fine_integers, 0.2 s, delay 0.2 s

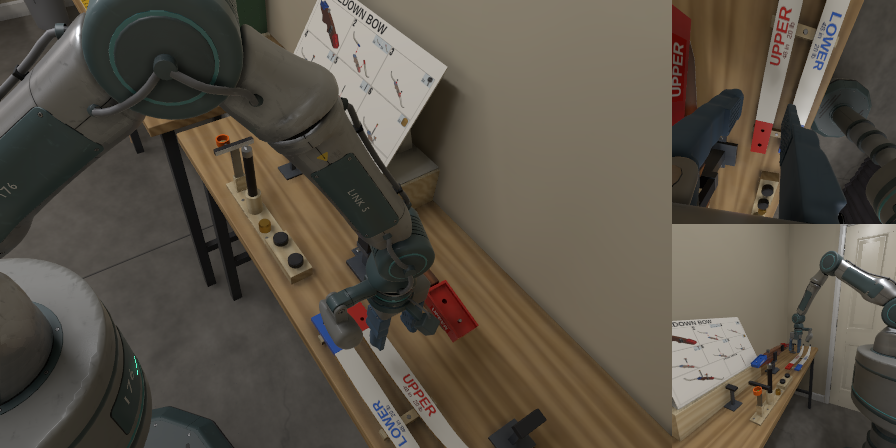R 569 -20 104, -1 -1 -100, -96 -28 1, 50. Base. Camera 389 -381 843, 17 63 -76, 97 -23 3
56937,-1956,10438,25100,-18759,-7,5000,0,0,0

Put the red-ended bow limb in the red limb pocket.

57087,-519,6309,25529,-18313,22,5000,27,-16,0
